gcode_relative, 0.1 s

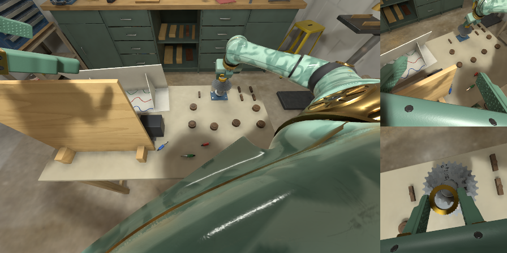R 480 -517 158, 37 -24 -90, -55 -83 0, 43. L 401 21 506, 35 -71 -61, -93 -33 -15, 110. Base. Camera 93 -40 621, 43 -30 -85, -57 -82 0

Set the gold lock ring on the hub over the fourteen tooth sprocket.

T1 G91 G1 X1.6 Y-4.3 Z-1.3 A0.0 B0.0 C0.0 S29.8
